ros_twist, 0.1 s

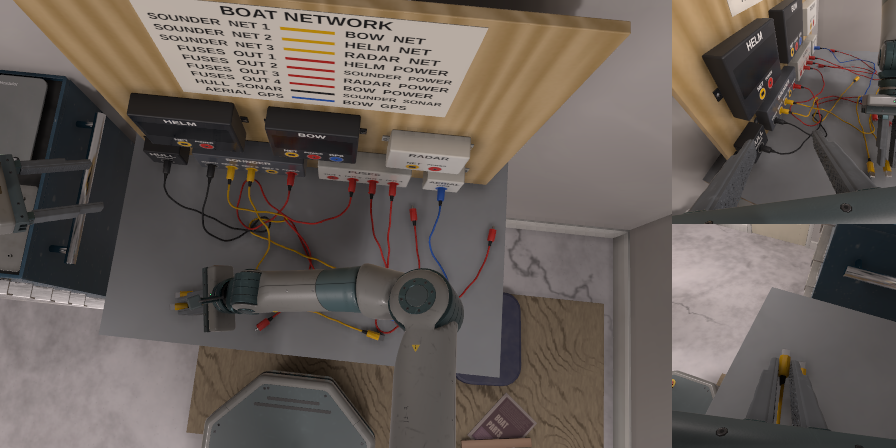R 438 224 45, -12 66 -74, 98 19 0, 15. L 631 379 266, 36 -72 -59, -89 -45 0, 77. Base. Camera 394 -110 1271, 21 2 -98, 11 -99 0

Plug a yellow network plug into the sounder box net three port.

right_twist: {linear: {x: 0.193, y: -0.100, z: 0.053}, angular: {x: -0.44, y: 0.02, z: -1.19}}
right_gripper: {position: 0.000}
left_twist: {linear: {x: 0.000, y: 0.000, z: 0.000}, angular: {x: 0.00, y: 0.00, z: 0.00}}
left_gripper: {position: 0.077}
cmd_vel: {linear: {x: 0.000, y: 0.000}, angular: {z: 0.00}}
